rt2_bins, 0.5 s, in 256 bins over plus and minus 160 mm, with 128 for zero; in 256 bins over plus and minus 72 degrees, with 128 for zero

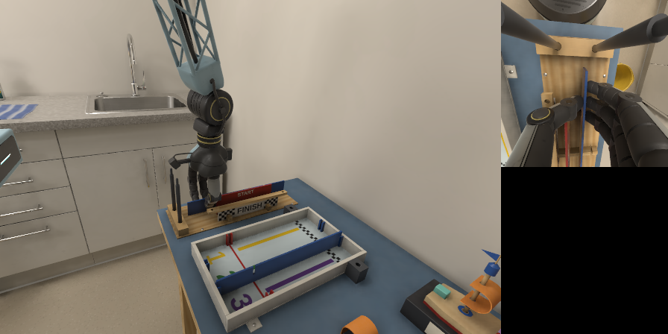R 584 120 826, 0 10 -99, -6 99 10, 0, tips 0 -13 176, 30 9 178, 0 10 178, -30 10 178. Camera 413 -474 1217, 41 81 -42, 90 -43 6

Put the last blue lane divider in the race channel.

0 128 128 146 128 128 128 255 128 134 124 128 125 127 128 125 126 128 124 127
